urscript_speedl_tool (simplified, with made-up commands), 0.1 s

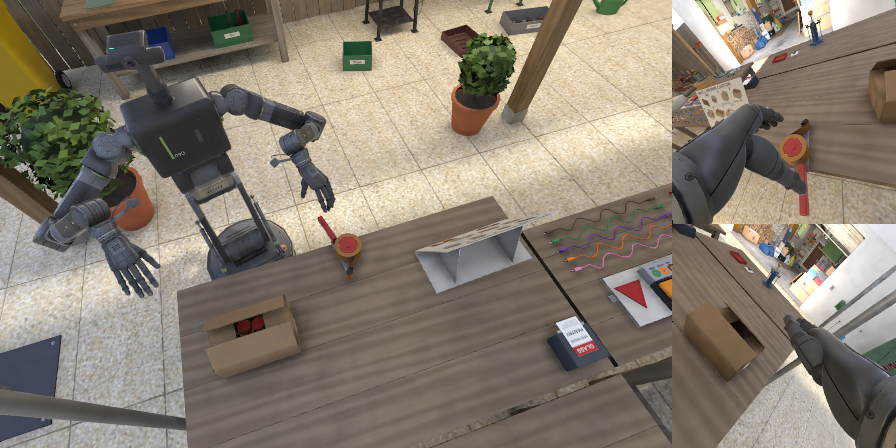R -603 917 432, 15 97 -19, 61 -24 -75, 30, tips 55 104 74, 27 143 97, 4 153 102, -17 142 101, -40 124 84. L -130 1013 740, -3 96 -28, -75 16 64, 96, tips 15 12 123, 21 -106 124, 4 -106 126, -13 -107 122, -28 -103 103. Base. Camera 1281, -4 84 54, 100 5 0

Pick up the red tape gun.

right: speedl(in_tool([0.000, 0.000, 0.000, 0.00, 0.00, 0.00]), a=5)
right: rq_move(176)
right: set_thumb([0.000, 0.000, 0.000])
right: set_index([0.000, 0.000, 0.000])
right: set_middle([0.000, 0.000, 0.000])
right: set_ring([0.000, 0.000, 0.000])
right: set_little([0.000, 0.000, 0.000])
left: speedl(in_tool([-0.169, 0.049, 0.217, -0.05, 0.38, -1.26]), a=5)
left: rq_move(0)
left: set_thumb([0.000, 0.000, 0.000])
left: set_index([0.000, 0.000, 0.000])
left: set_middle([0.000, 0.000, 0.000])
left: set_ring([0.000, 0.000, 0.000])
left: set_little([0.000, 0.000, 0.000])
set_base([0.000, 0.000, 0.00])
